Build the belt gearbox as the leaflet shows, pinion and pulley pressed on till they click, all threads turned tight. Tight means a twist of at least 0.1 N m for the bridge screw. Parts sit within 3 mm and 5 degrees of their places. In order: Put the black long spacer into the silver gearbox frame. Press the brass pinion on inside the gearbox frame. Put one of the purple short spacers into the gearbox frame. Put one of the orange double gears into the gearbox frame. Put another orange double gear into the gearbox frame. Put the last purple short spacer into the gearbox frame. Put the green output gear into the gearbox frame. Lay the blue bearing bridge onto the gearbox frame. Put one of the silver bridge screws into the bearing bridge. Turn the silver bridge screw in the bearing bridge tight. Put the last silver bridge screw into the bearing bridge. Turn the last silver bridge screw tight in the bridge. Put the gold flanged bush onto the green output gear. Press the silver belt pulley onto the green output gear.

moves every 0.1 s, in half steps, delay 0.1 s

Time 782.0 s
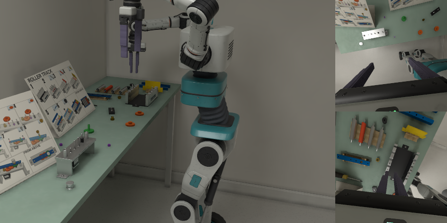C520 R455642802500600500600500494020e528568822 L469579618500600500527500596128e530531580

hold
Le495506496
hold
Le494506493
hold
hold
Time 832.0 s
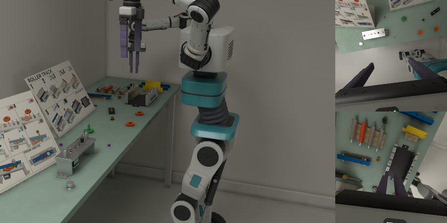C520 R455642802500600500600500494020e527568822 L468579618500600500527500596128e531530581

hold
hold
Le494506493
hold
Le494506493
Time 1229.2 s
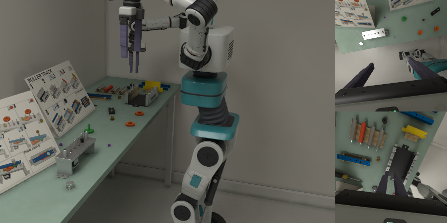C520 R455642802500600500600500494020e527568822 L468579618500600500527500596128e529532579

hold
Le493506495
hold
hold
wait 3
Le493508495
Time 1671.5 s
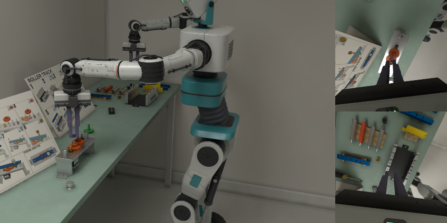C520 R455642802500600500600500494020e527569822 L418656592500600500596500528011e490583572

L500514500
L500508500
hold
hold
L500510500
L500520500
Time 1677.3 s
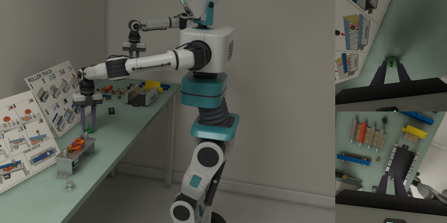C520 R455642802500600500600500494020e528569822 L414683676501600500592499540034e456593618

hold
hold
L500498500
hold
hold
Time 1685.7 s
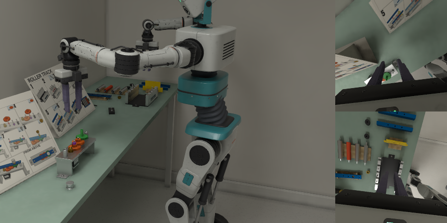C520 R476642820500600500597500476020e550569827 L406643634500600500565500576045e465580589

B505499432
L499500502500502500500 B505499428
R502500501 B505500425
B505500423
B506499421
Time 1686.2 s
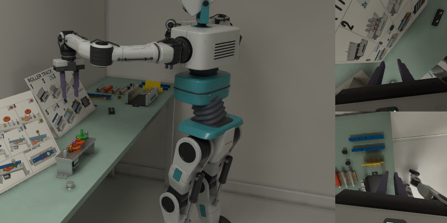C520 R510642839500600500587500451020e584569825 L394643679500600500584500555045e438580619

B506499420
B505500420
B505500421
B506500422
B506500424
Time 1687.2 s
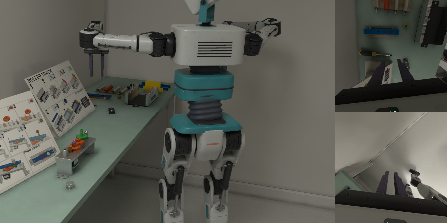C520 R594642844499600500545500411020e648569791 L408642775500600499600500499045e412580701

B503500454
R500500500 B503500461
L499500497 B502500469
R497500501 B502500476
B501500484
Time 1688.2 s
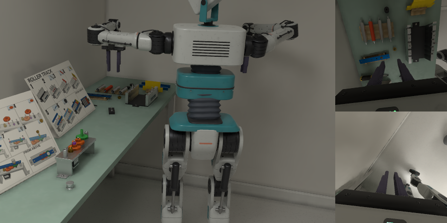C520 R621642835500600500527500404020e663569773 L425643804500600500598500479045e415580730

hold
L494506500500506500500
L485514501500516500500
L471526502500526500500
L461536502500532500500
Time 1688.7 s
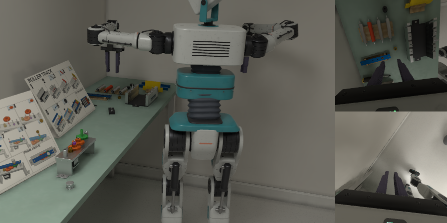C520 R621642835500600500527500404020e663569773 L423645804500600500596500471045e414580730

L456540502500536500500
L459540501500538500500
L463538503502538501500
L463534503502536501500
L465532502500536500500
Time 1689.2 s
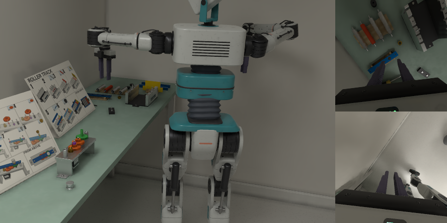C520 R621642835500600500527500404020e663569773 L412656805500600500580500440045e414582730

L469532503500538500500
L471530502502538501500
L474526501501536503500
L476524501499536502500
L478524502500536500500
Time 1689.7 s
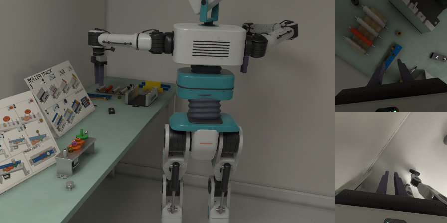C520 R621642835500600500527500404020e663569773 L403664805500600499553500415045e415584732

L480522501502536501500
L482518502502538501500
L487516501500538500500
L489516502500536500500e502498505
L491514501500536500500
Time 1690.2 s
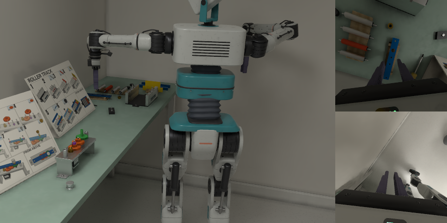C520 R621642835500600500527500404020e663569773 L399669805500600500520500402045e416586734

L493510502500536500500
L494510498500534500500
L498508499500530500500
L498510499500520500500
L500512500500510500500
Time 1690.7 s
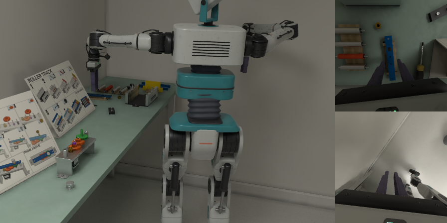C520 R621642835500600500527500404020e663569773 L397672805500600499488499401045e416587735

L500510500
hold
hold
hold
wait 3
L501510503
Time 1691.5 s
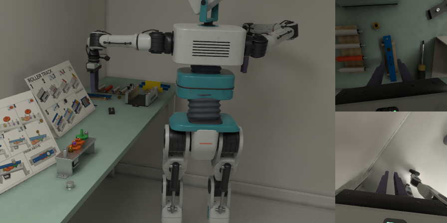C520 R621642835500600500527500404020e663569773 L397674805500600499486499401045e416587736

L501520503502500501500
L501528503
L499528502500502500500
L502524501
L500518500
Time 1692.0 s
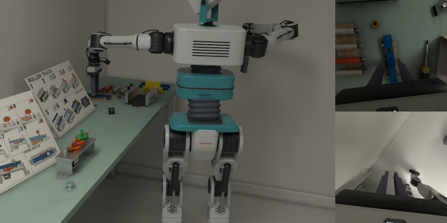C520 R621642835500600500527500404020e663569773 L397680806500600500485500401045e417589737

hold
L500502500
L502500501500500500460
L500500500500500500460
L500500500500500500460
L500500500500500500460
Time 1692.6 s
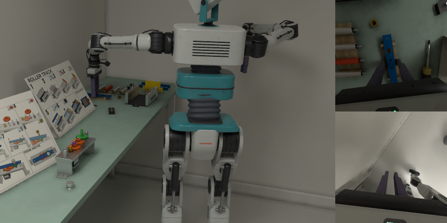C520 R621642835500600500527500404020e663569773 L397682806500600500485500401043e417590738

L500500500500500500490
L500500500500500500490
L500500500500500500490
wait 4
L500484500
L500464500
L500438500500498500500
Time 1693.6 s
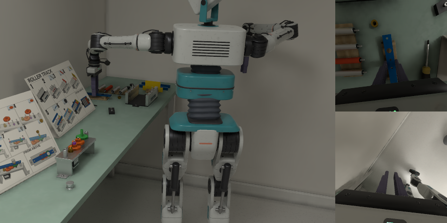C520 R621642835500600500527500404020e663569773 L397679806500600500485500401027e417590737

L500416500500494500500
L500406500500492500500e492470486
L501406498500492500500
L505406493498494499500
L508406490498492499500
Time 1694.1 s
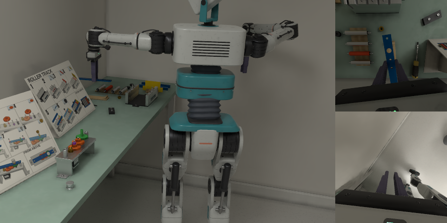C520 R621642835500600500527500404020e663569773 L397656806500600501491501400027e415583733

L512406485498492499500
L515408478498492499500
L520412471500492500500
L524416466500492500500
L527418459498492499500
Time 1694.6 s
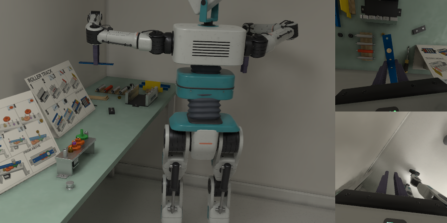C520 R621642835500600500527500404020e663569773 L402630800499600501499501400027e414579727

L530424456498492499500
L529436460498494499500
L527448463498496499500e500488483
L522462472e500482483
L514474480499498497500e501482485
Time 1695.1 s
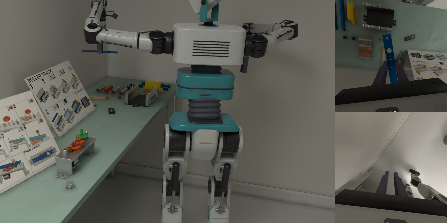C520 R621642835500600500527500404020e663568773 L409612789499600500504500400027e413576721

L508488490e502486490
L503496497
hold
hold
hold
B500500503
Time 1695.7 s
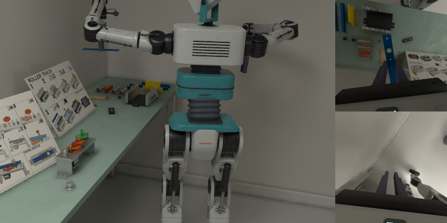C520 R621642835500600500527500404020e663569773 L411609787500600500505500400027e413574719

B500500509
B500500517
B500500526
R497500501 L498500499 B500500534
B500500541
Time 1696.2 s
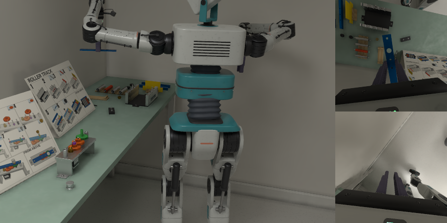C520 R614642838500600500532500405020e660569779 L407609779500600500510500401027e412574712

L499500497 B500500548
B500500554
R498500499 B500500560
B500500565
B500500570
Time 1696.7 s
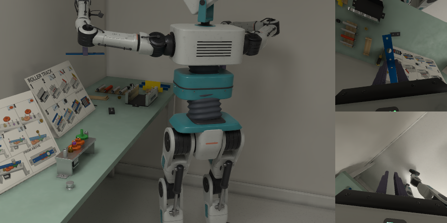C520 R586643848500600500549500413020e642569799 L394609750500600500529500404027e413574684

L499500497 B500500573
B500500576
B500500578
B500500580
B500500580
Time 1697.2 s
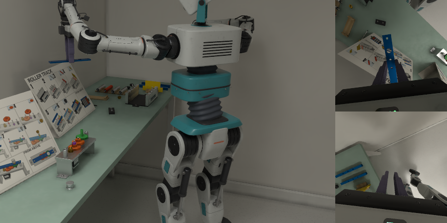C520 R543643852500600500572500431020e611569821 L387609703500600500555500417027e424574646

B500500580
B500500579
B500500576
B500500573
B500500569
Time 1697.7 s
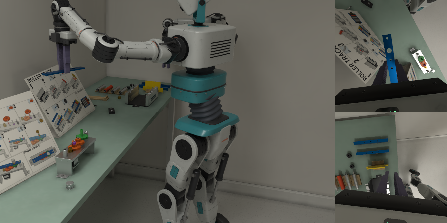C520 R498643843500600500590500456020e572569833 L395609653500600500578500438027e447574610

B500500565
B500500560
L499498502498500499500 B500500554
B500500547
B500500540
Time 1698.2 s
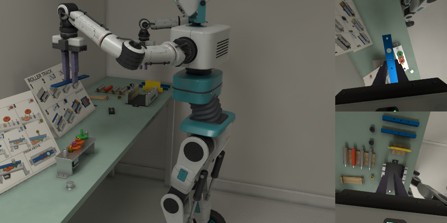C520 R465642825500600500598500479020e539569835 L412609616500600500591500459027e473574587

B500500533
R502500501 L499500502 B500500525
R501500503 B500500517
R501500503 L499498504 B500500509
R501500503 B504500502
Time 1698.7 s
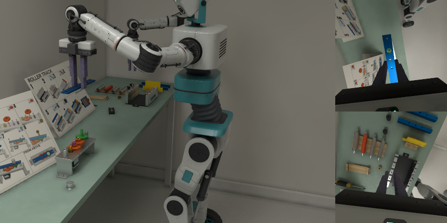C520 R451642815500600500600500491020e524569832 L422609601500600500595499470027e487574579

B515500499
B526500500
B529500500
B520500500
B507500503
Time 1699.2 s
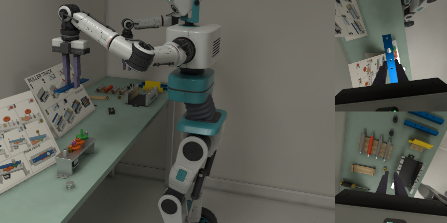C520 R442643817500600500600500491020e515569835 L413609603501600500595499470027e478573582

B499500509
B497500512
hold
hold
hold
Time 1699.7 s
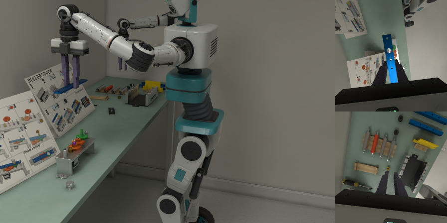C520 R438642815500600500600500494020e510569835 L415609600500600500596500472027e480574581

hold
hold
L494518500
L485540499
L477568498500498500500
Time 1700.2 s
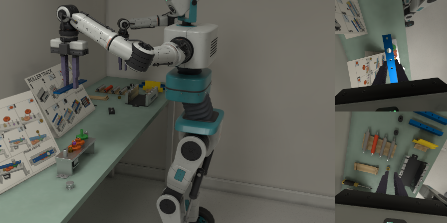C520 R438642815500600500600500494020e510569835 L414611601501600500596499472027e479574581

L469588497
L465596497499496502500
L465596497501496503500
L467592498
L471582497499498502500
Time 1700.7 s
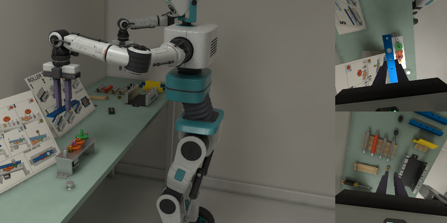C520 R438642815500600500600500494020e510569835 L406634600501600500597499475027e477577582

L479558498
L487534501
L494516500
hold
hold
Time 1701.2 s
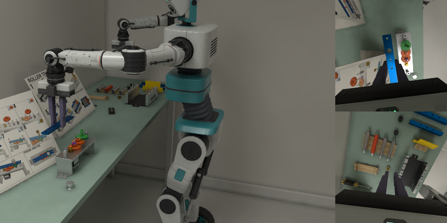C520 R438642815500600500600500494020e510569835 L401649599500600499597500476027e474578583

hold
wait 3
L520502497500498500500
L542508491
L562512483
L574512481503500499500
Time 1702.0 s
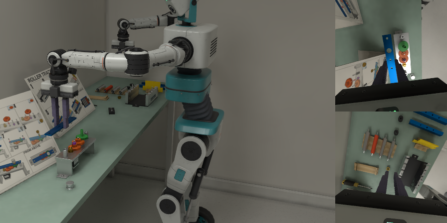C520 R438643815500600500600500494020e510569835 L405650599500600499597500476027e478579581

L561510487
L538510491
L517516496
L504524500
L502524501
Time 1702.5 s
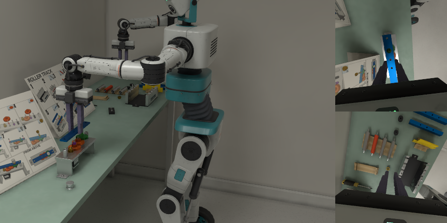C520 R438642815500600500600500494020e510569835 L419653595500600500597500476027e491584576

L500520500
L500512500
hold
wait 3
L500502500
L500506500
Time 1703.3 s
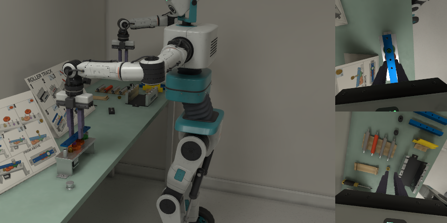C520 R438642815500600500600500494020e510569835 L419658595501600500597500476027e491584576

L500510500
L500512500499500502500
hold
hold
hold
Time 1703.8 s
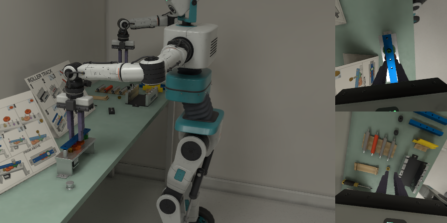C520 R438642815500600500600500494020e510569835 L419660595500600500597500476027e491584576

L500506500
L500512500
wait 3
L500500500500500500510
L500500500500500500509
hold
hold
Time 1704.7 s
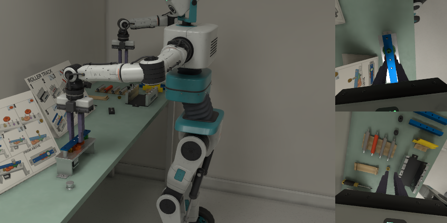C520 R438642815500600500600500494020e510569835 L419662595500600500597500476027e491584576

hold
hold
hold
hold
L500482500500500500494
L499460502
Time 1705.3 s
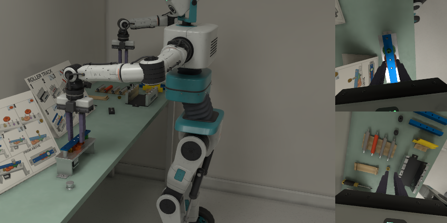C520 R438642815500600500600500494020e510569835 L419661595500600500597500476030e491584576

L499444513500492500500
L497438529499484497500
L491452557499474497500
L487472583500466500500
L487486594500464500500
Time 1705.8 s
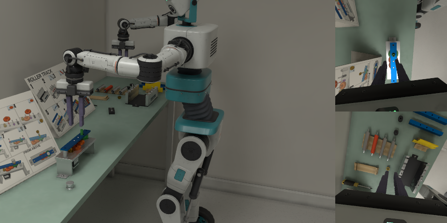C520 R438642815500600500600500494020e510569835 L417647605500600499600500492030e488583577

L488494596500464500500
L486498597500462500500
L487500596500462500500e445476530
L488502596502462501500
L488502596502462501500
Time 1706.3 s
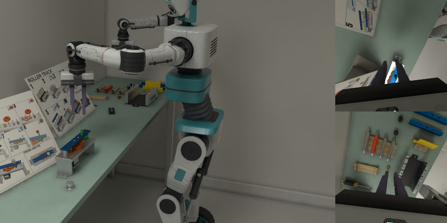C520 R438642815500600500600500494020e510569835 L413646632500600499596500527030e473577584

L490506597502464501500
L493508596502464501500
L497510595500462500500e444480556
L501510597500462500500
L503512598502462501500
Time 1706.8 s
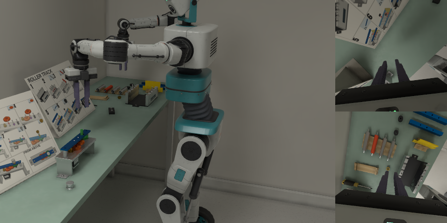C520 R438642815500600500600500494020e510569835 L411648659500600498580501560030e456573597

L508514595502462501500
L511516594502462501500
L513518593502462501500e463494569
L517520595502464501500
L520520593502464501500
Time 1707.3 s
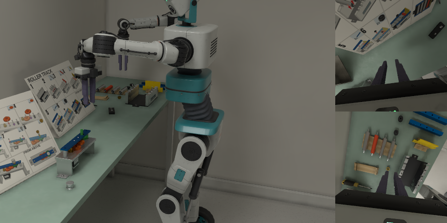C520 R438643815500600500600500494020e510569835 L414653686500600499553501585030e443571616

L523522590502462501500
L526522589500462500500
L527526590500464500500e481506583
L529526591502464501500e487506579
L531528587502462501500e491514578
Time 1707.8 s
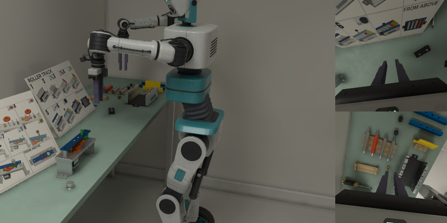C520 R438642815500600500600500494020e510569835 L421659711501600498520501598030e436573639

L528528588502462501500e496518582
L528528588502462501500e502516584
L529530586502464501500
L527534579502466501500
L523534569502470501500
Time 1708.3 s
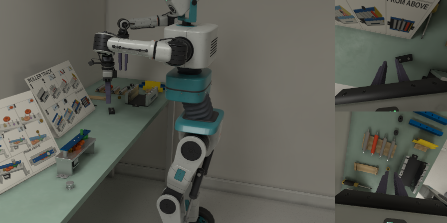C520 R438643815500600500600500494020e510569835 L429668736501600499484501599030e435577663

L516530543500480500500
L506526517499490502500
L500516504
L500504500502500501500
hold
